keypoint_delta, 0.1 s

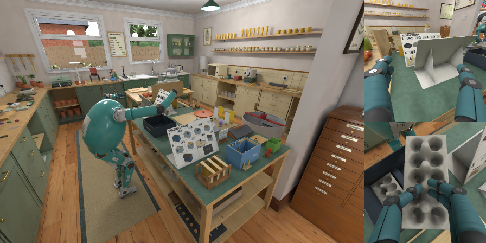R -224 589 1556, -58 81 4, 1 -5 100, 8, tips 0 -14 146, 12 12 146, -12 12 146. L -771 552 1964, 98 7 19, 18 6 -98, 126, tips 0 75 145, 12 -74 147, -12 -74 147. Base. Camera 792, 0 43 90, 100 1 0

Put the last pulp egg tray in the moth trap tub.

R490504506505499484498500467t500508497i500491496m500497499 L500499500500501500500501500 B500500500
